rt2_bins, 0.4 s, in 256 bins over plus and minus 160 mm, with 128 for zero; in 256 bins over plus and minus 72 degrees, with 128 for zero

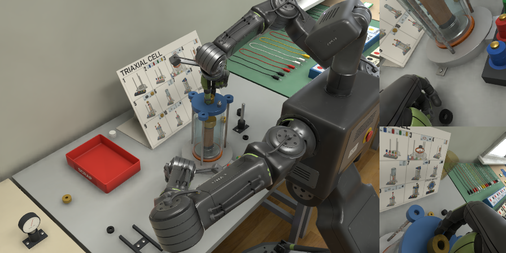R 379 77 251, 0 -2 -100, 52 -85 1, 24, tips 16 26 124, 24 65 126, 6 65 125, -10 43 56, -22 42 51. L 325 255 4, 0 0 -100, -77 64 0, 18, tips 17 -24 106, 17 -71 108, 6 -43 74, -10 -40 66, -21 -39 60. Base. Camera -288 909 965, 53 -59 -62, -74 -67 1

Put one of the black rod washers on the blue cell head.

0 128 128 120 128 128 128 231 128 128 128 128 128 128 128 128 128 128 128 128 128 128 128 128 127 122 128 128 128 206 128 128 128 128 128 128 128 128 128 128 128 128 128 128 128 128 128 128
